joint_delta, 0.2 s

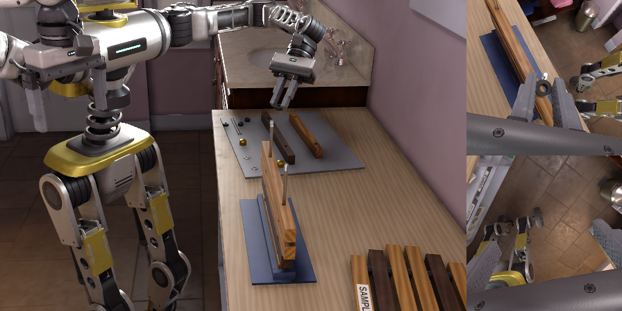R joints -7 124 29 110 -52 95 -147, 336 -322 437, 0 0 -100, 0 -100 0, 110. L joints 92 78 -89 111 -51 66 -59, 395 223 306, 6 -70 -71, -100 -9 0, 19. Torso joints 464. Base. Camera 1054 -799 778, -55 70 -46, 78 62 1

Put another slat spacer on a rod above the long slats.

R500500500500500500500500 L495492498509492485511494 B500500500
